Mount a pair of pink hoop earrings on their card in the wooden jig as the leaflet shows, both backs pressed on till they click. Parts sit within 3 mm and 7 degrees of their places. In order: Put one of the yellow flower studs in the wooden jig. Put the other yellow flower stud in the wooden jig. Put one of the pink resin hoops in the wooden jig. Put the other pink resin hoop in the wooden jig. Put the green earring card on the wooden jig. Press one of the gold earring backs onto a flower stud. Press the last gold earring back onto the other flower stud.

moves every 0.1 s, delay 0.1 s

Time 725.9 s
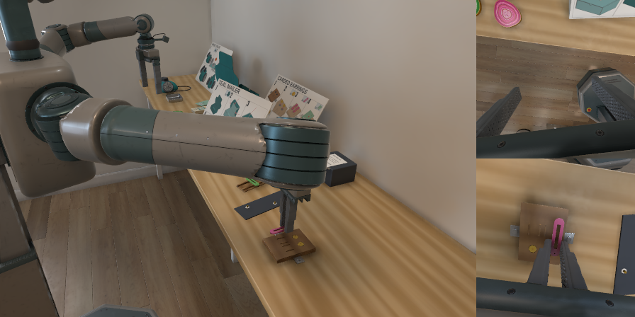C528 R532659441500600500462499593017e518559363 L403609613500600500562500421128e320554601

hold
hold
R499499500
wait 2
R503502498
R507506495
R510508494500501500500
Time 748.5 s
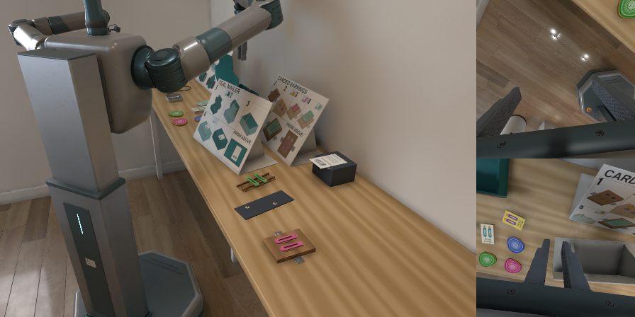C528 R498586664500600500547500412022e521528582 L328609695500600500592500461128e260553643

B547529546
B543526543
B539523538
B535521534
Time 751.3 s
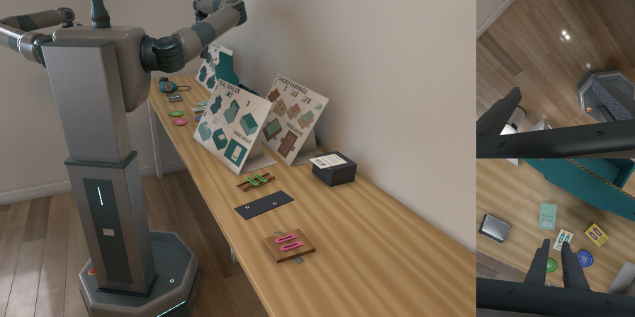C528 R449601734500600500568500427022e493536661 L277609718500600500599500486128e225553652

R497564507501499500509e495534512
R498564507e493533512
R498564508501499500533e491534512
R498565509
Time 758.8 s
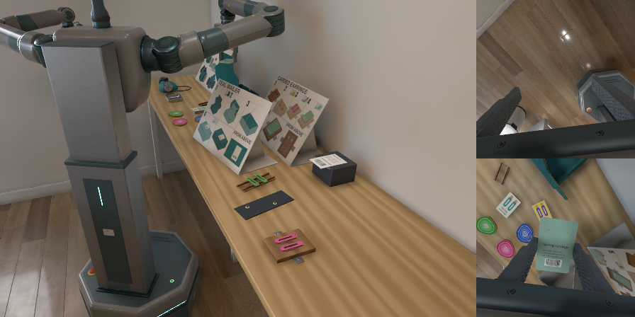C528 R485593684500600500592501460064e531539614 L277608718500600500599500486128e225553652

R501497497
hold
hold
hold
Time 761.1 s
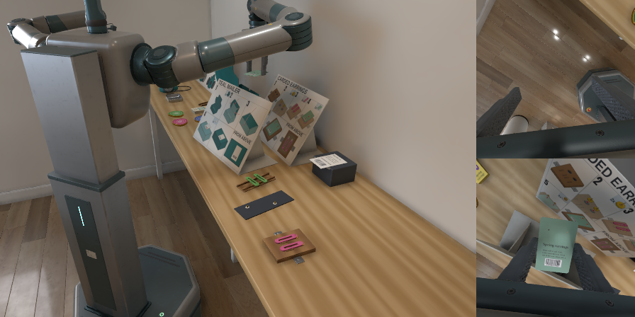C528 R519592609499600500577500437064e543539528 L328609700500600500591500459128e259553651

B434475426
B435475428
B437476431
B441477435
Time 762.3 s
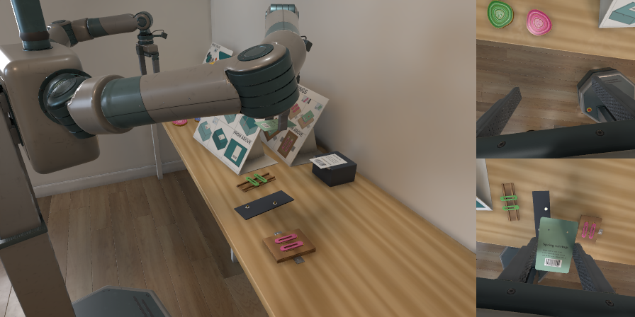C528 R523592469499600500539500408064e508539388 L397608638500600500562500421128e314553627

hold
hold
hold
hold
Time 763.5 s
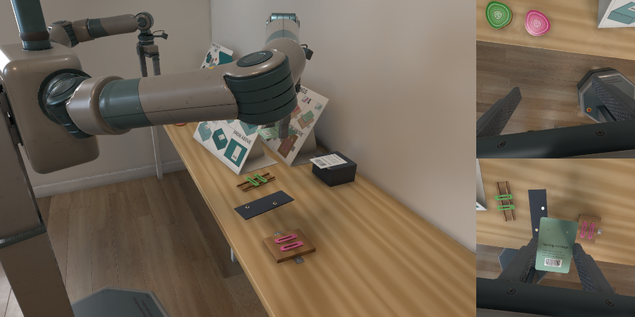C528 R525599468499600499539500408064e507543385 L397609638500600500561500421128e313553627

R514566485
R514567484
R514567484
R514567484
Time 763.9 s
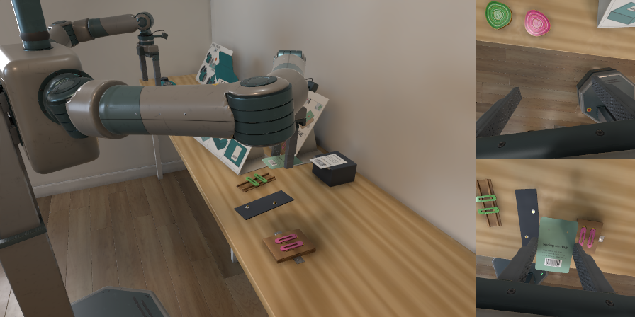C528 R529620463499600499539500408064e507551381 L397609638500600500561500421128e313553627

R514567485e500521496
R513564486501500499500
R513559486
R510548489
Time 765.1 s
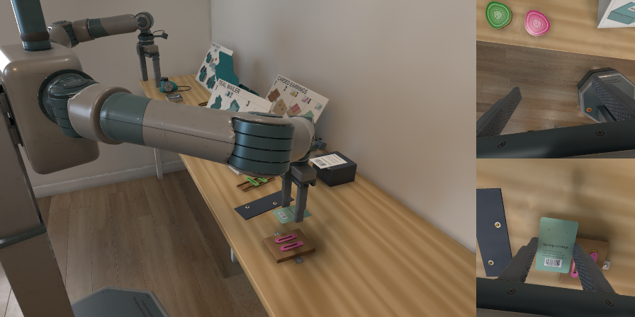C528 R537657455500600500539500408064e507564380 L397609638500600500561500421128e314553627

R495502482
R493504470500501500500
R490505461
R489506457
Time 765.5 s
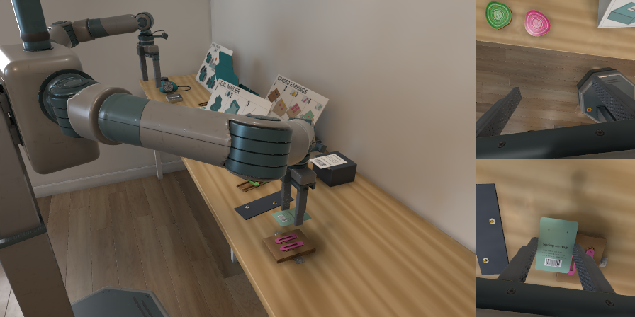C528 R537657451500600500539500408064e505564376 L397609638500600500561500421128e314553627

R490506457500501500500
R492508464
R494511476
R496512488
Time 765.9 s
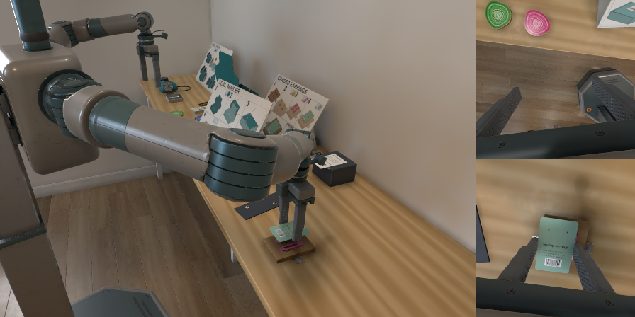C528 R534660437500600500538500407064e498566364 L397608638500600500561500421128e314553627

hold
R499503498
hold
R499499499
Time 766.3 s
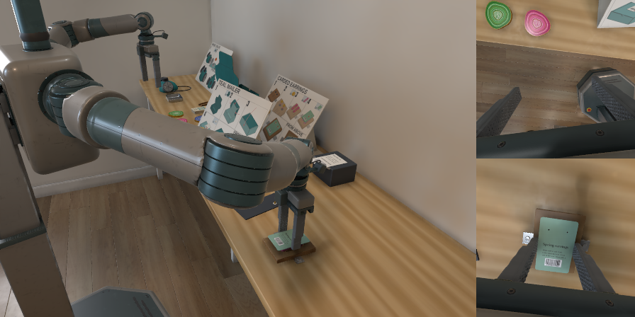C528 R533663434500600500537500407064e497567363 L397609638500600500561500421128e314553627

hold
hold
R499500500
R499501500
R499502500
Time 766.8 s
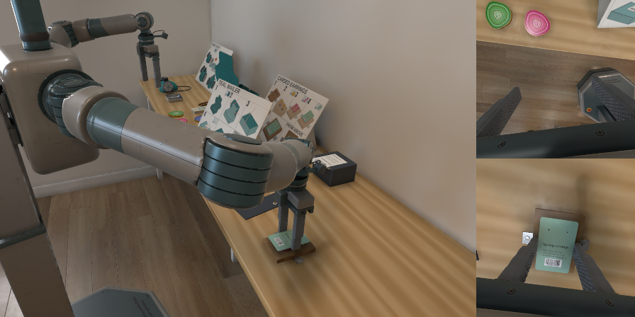C528 R533663434500600500537500407064e497567363 L397609638500600500561500421128e314553627

R500503500
R500503500
R499504499
R499504499
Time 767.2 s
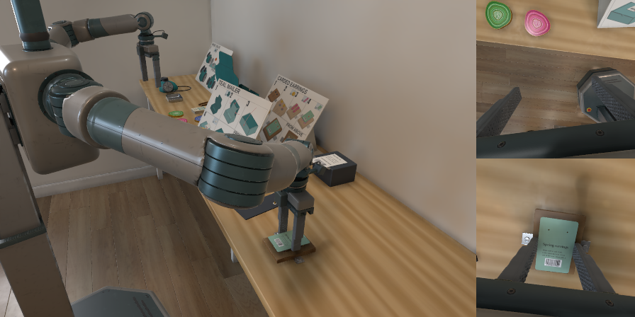C528 R533664434500600500537500407064e497567363 L397609638500600500561500421128e314553627

R499504499
hold
hold
hold
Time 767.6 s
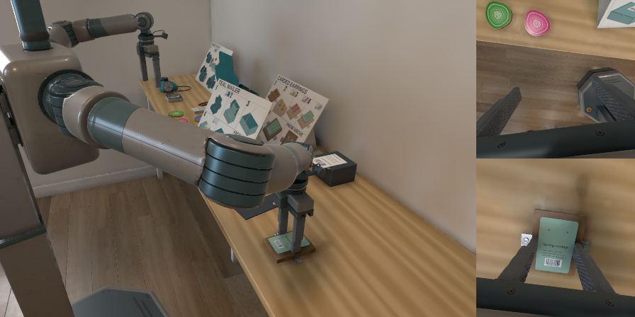C528 R533665434500600500537500407064e497567363 L397609638500600500561500421128e314553627

R499500500500500500509
hold
hold
hold
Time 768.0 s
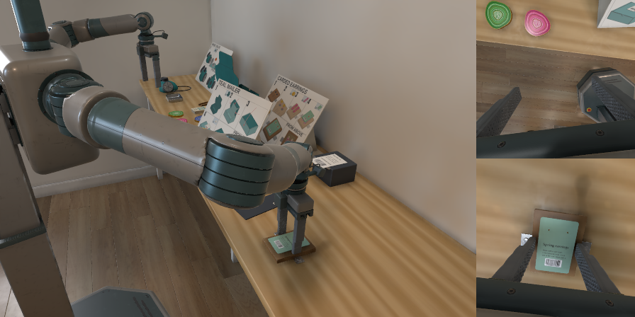C528 R533666434500600500537500407073e497567364 L397609638500600500561500421128e314553627

R499493500
R499483502e501494500
R499473509500499500500e503491503
R497466522500496500500e508489511
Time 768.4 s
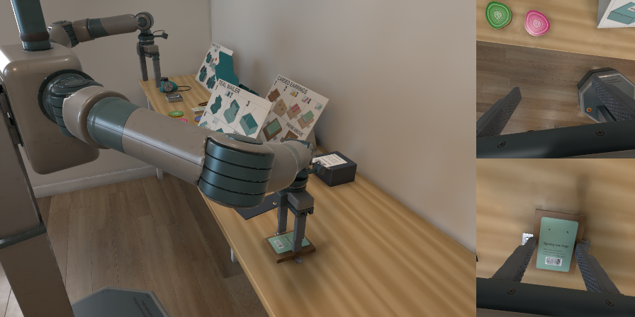C528 R533663435500600500537500407073e497567363 L397608638500600500561500421128e314553627

R496466536500494500478e516489523
R496470549500493500500
R496479557500492500460
R495488563500492500471
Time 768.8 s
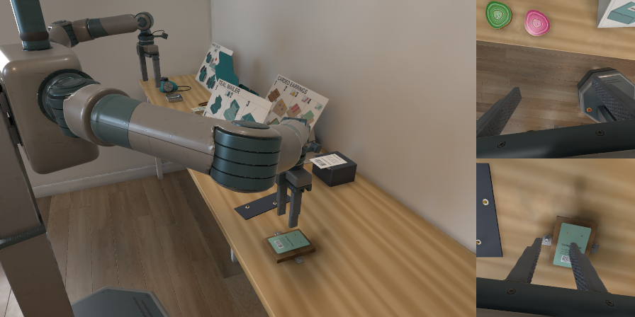C528 R532653447500600500543500410036e501563368 L397609638500600500561500421128e314553627

R494495564500492500489
R494498565501492500500e527495558
R495502563501491500500e524496559
R495509560501492500500
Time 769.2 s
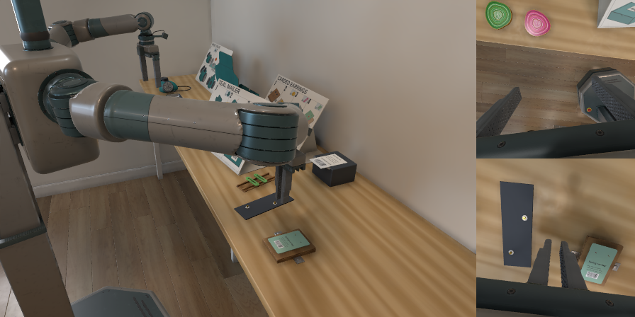C528 R530651468500600500551500414016e510561385 L397609638500600500561500421128e314553627

R496515552500493500500
R497519540501494499500
R498516526
R498510512
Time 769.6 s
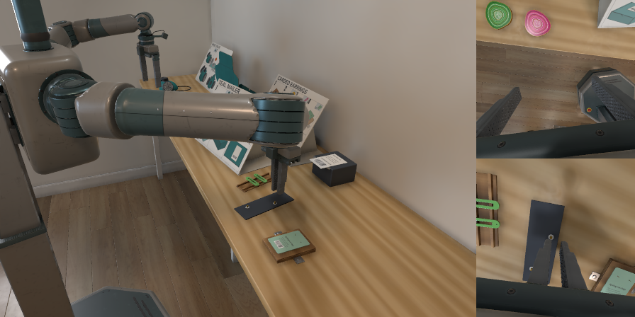C528 R529656484500600500558500419016e516562403 L397609638500600500561500421128e313553627

R499503504501499500500
hold
hold
hold
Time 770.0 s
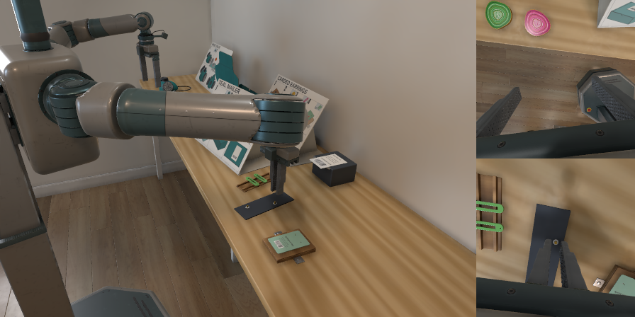C528 R529658486500600500559500419016e517563406 L397608638500600500561500421128e313553627

R500508500
R500516499
R500521499
R501520499
R501517499
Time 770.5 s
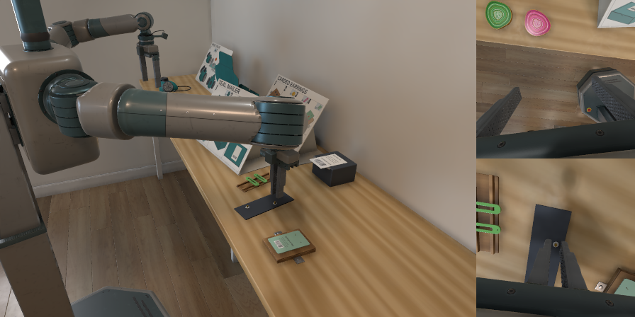C528 R529662487500600500559500419016e517565407 L397609638500600500561500421128e313553627

R500514499
R500509499
R499506499
hold
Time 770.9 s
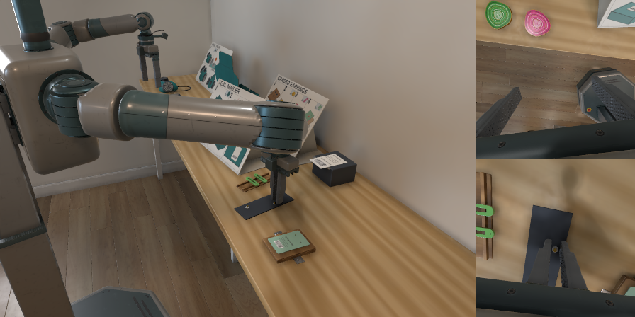C528 R530667487500600500559500419016e517568408 L397609638500600500561500421128e313553627

hold
hold
R499500499500500500484
hold
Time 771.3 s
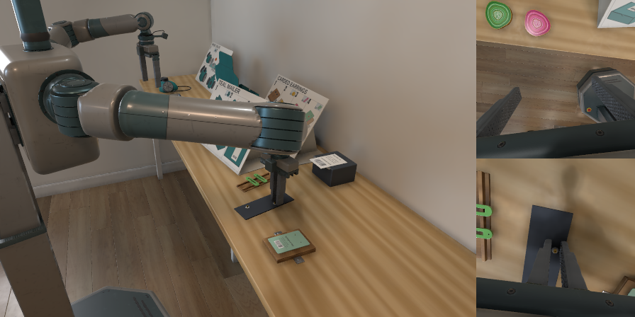C528 R530668487500600500559500419016e517569408 L397609638500600500561500421128e313553627

hold
R500499499
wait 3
R499497499
R499494499
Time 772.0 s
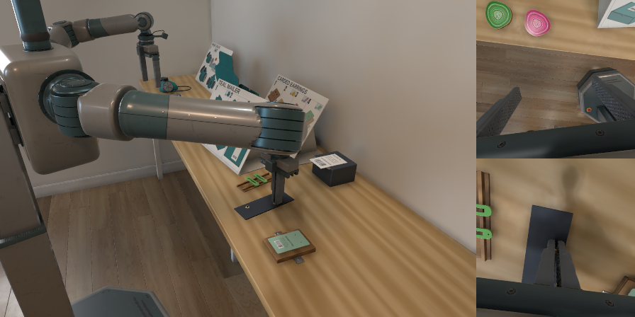C528 R530668486500600500559500419005e517569408 L397609638500600500561500421128e313553627

R499488499
R500482499
R500479499
R499480499499500500500e501489502
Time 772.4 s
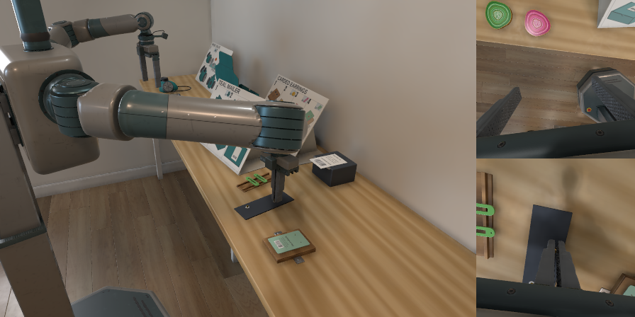C528 R530665486500600500559500419005e517567407 L397609638500600500561500421128e313553627

R499486499
hold
L499499499
hold
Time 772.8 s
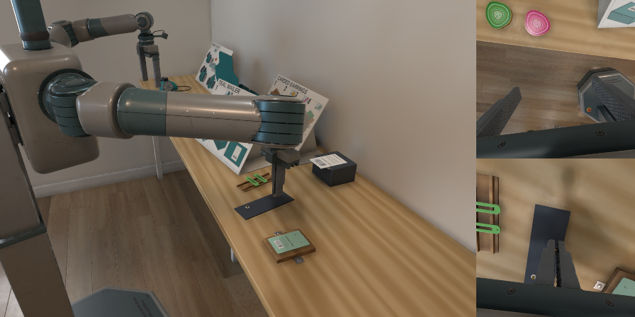C528 R530660486500600500559500419005e517564407 L397609638500600500561500421128e313553627

hold
R502489488501503500500
R505479476501507500500
R510473458501511500500
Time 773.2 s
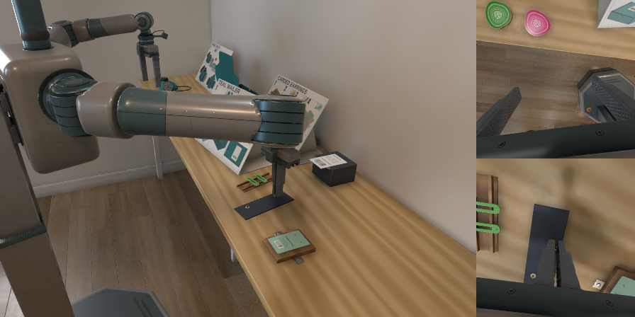C528 R530658485500600500558500419005e517564406 L397609638500600500561500421128e313553627

R513474445500514500500
R515483435500516500500
R517492431499516500500e478498446
R516504432499516500500e478501452
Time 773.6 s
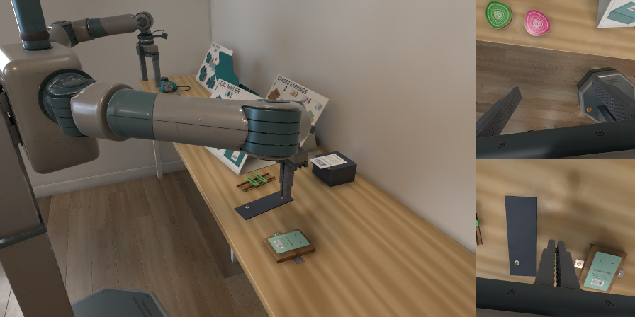C528 R535651468500600501545500411005e512562390 L397608638500600500561500421128e313553627

R515513436499515500500
R512519448500513500500
R509521461500510500500
R505515477500507500500
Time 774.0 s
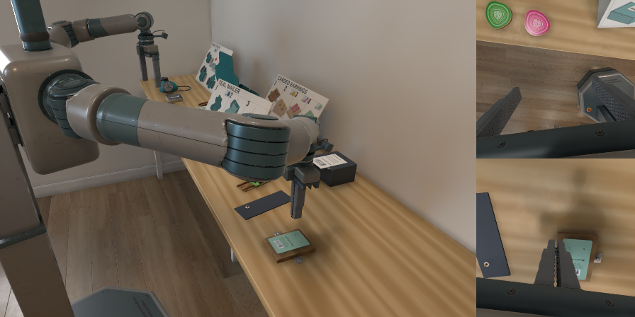C528 R540655448500600500530500404005e505563375 L397608638500600500561500421128e313553627

R502508489
hold
hold
hold
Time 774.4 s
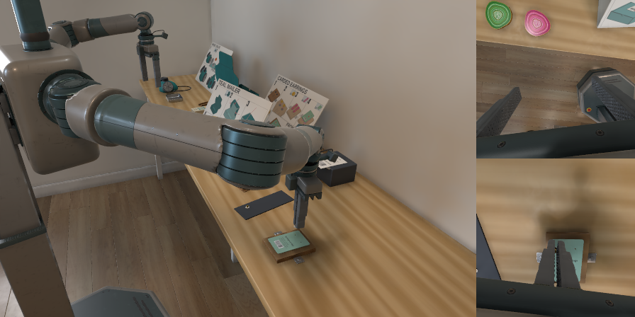C528 R541658444500600500525500403005e503564372 L397608638500600500561500421128e314553627

hold
R499503497
R499506494
R498508492
R498508492
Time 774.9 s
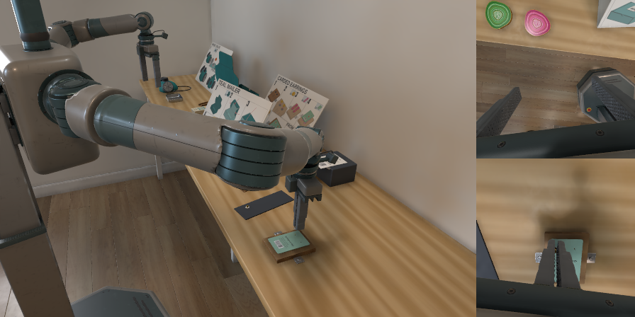C528 R541660443500600500525500403005e503565372 L397608638500600500561500421128e314553627

R498506494
hold
hold
hold
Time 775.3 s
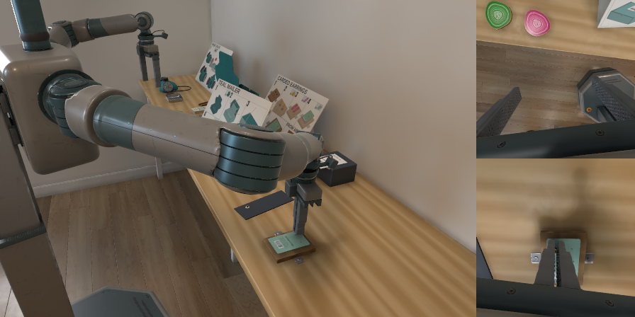C528 R540662441500600500525500403005e502566370 L397608638500600500561500421128e313553627

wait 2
R499500499
R499501499
R499502500
R499504500
R499505500
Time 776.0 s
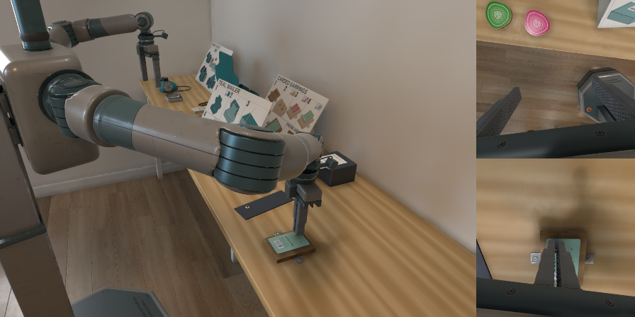C528 R540662441500600500525500403005e502566370 L397608638500600500561500421128e314553627

R499505499
hold
hold
hold
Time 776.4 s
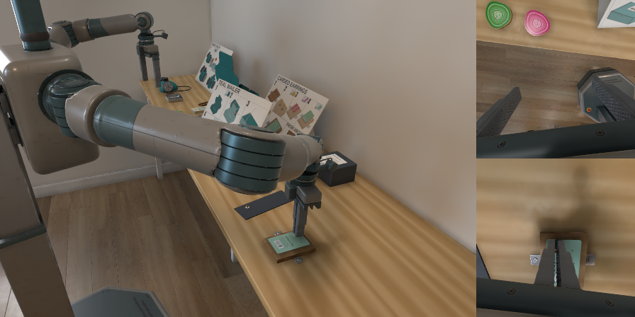C528 R540664441500600500525500403005e502566371 L397608638500600500561500421128e314553627

R500503499
R500505499
R499507499
R499508499
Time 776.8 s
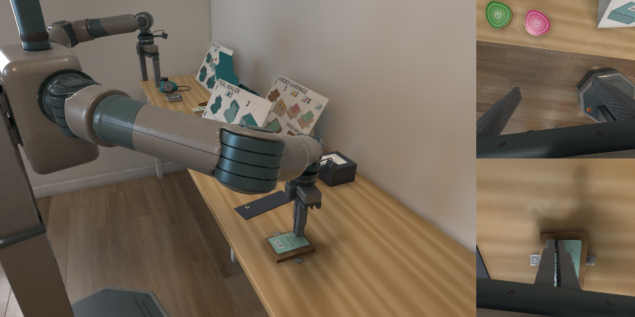C528 R540664441500600500525500403005e502566371 L397608638500600500561500421128e314553627

R499509499
hold
hold
hold
R500507499500499500511
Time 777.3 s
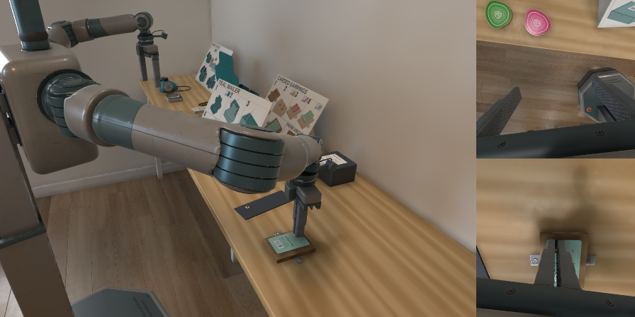C528 R540664441500600500525500403005e503566371 L397609638500600500561500421128e314553627

hold
R500505499
hold
R499503499
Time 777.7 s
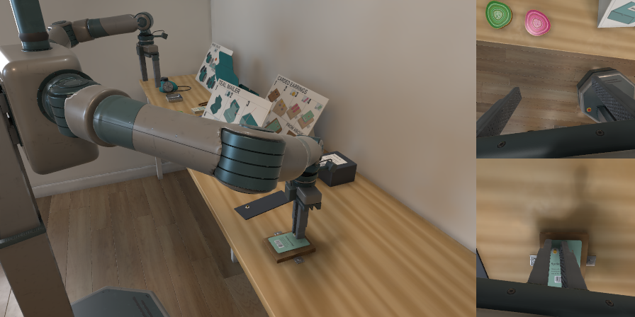C528 R540665441500600500526500403016e503566372 L397609638500600500561500421128e314553627

R498494500
R496484503500499499500
R489472512500495500500
R480466522500490500500
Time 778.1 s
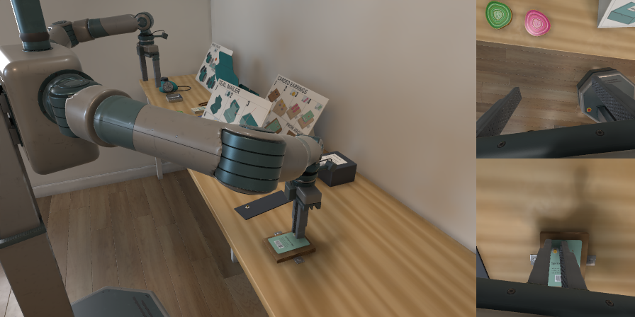C528 R540664442500600500526500403016e502566371 L397609638500600500561500421128e314553627

R470470534500486500500e508489513
R463480542500484500500e513489522
R459489547500483500500
R458496549500483500500
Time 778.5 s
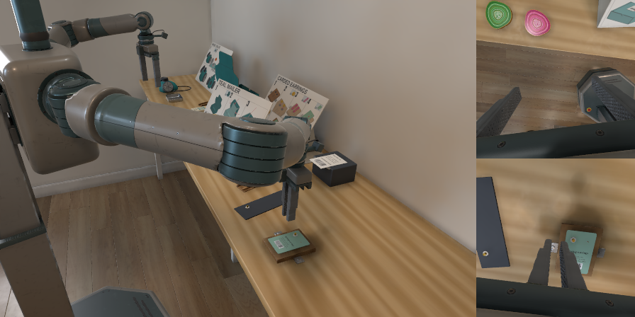C528 R532654451500600500538500408016e504563374 L397608638500600500561500421128e313553627

R457498550500483500500
R457500549500483501500
R458506547500483501500
R462513542501483501500e517504547
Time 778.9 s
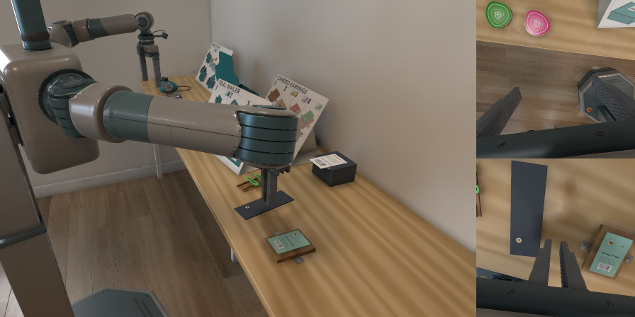C528 R519653467501600499555499417016e510562386 L397608638500600500561500421128e314553627

R469518534501486501500
R477519525501489500500
R486514513
hold
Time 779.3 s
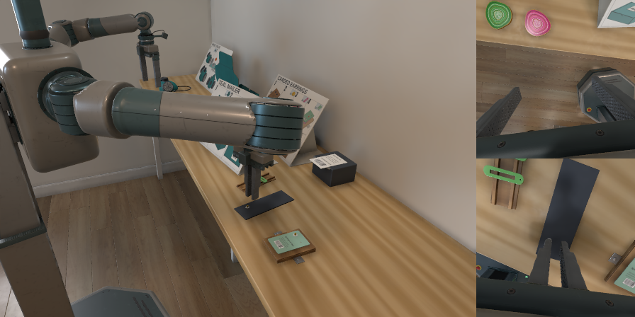C528 R508658480500600499569499427016e515564399 L397609638500600500561500421128e313552627

R498502501
hold
hold
hold
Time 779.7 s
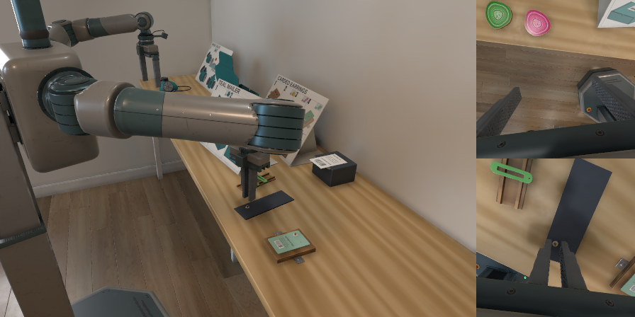C528 R506660481500600500570500429016e515565401 L397608638500600500561500421128e313552627

hold
R500508499
R500517499500500501500
R500521499
R500517500
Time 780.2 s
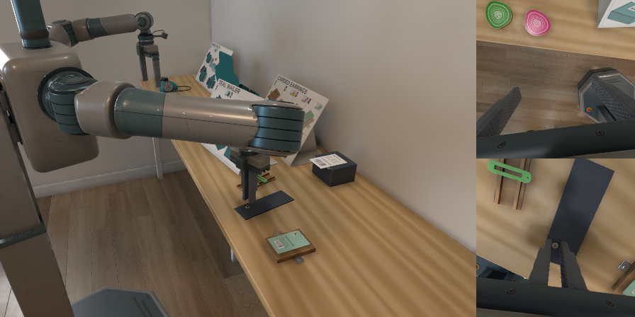C528 R506663481500600500570500429016e516566402 L397608638500600500561500421128e313552627

R500511500
R500506499
R500503499
hold
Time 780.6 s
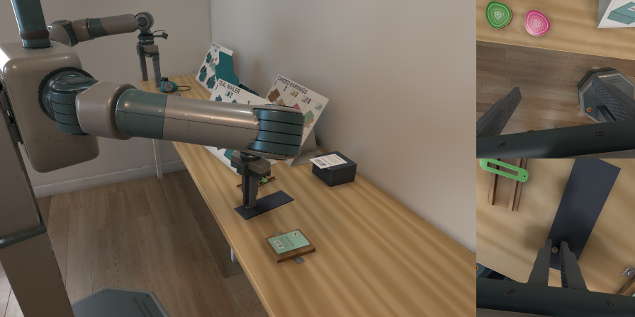C528 R507667481499600500570500429016e516568403 L397609638500600500561500421128e313552627

hold
R499500499500500500484
hold
hold
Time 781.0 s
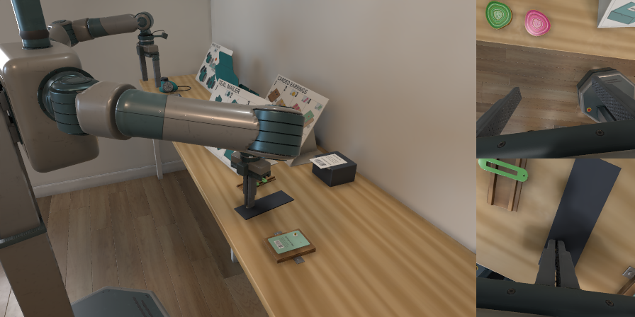C528 R507668481499600500570500429004e516569403 L397608638500600500561500421128e313552627

hold
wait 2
R499497499
R499494500501500499500
R500487500
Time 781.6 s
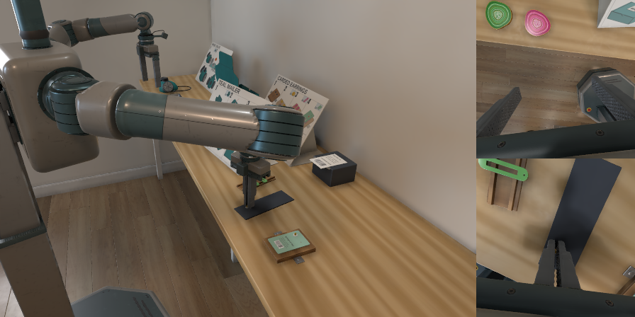C528 R506667481499600500570500429005e516569403 L397609638500600500561500421128e313552627

R500482499
R500479499
R499480499
R499486499
